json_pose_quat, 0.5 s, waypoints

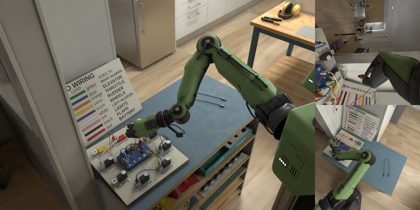R 517 -424 1098, 46 -67 -58, 88 40 24, 2, tips 15 34 124, 16 58 125, 7 45 62, -10 43 55. Base. Camera 679 379 1941, -25 -71 -66, -93 37 -4
{"arm": {"position": [0.517, -0.424, 1.098], "rotation": [0.432, 0.525, 0.717, -0.152], "gripper": 0.002, "thumb": [0.015, 0.034, 0.124], "index": [0.016, 0.058, 0.125], "middle": [0.007, 0.045, 0.062], "ring": [-0.010, 0.043, 0.055]}, "base": [0.000, 0.000, 0.000]}

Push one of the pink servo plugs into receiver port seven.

{"arm": {"position": [0.499, -0.413, 1.009], "rotation": [0.346, 0.532, 0.748, -0.195], "gripper": 0.000, "thumb": [0.016, 0.044, 0.121], "index": [0.018, 0.049, 0.122], "middle": [0.007, 0.045, 0.063], "ring": [-0.010, 0.043, 0.056]}}
